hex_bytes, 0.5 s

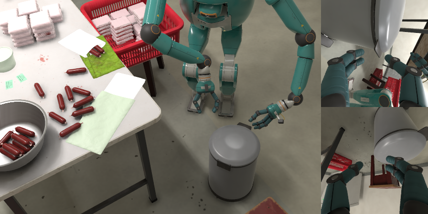R 113 1362 1201, 2 82 -58, 100 3 7, 52, tips 0 -36 146, 12 34 147, -12 34 147. L 353 1484 1204, -86 46 -22, -44 -89 -13, 47, tips 0 33 145, 12 -31 147, -12 -32 146. Camera 1848, -6 74 67, 100 8 0

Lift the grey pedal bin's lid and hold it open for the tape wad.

8007FF80080080080095080080080080080080080080080089391C43E7F180B80C952800800800800800800800800800
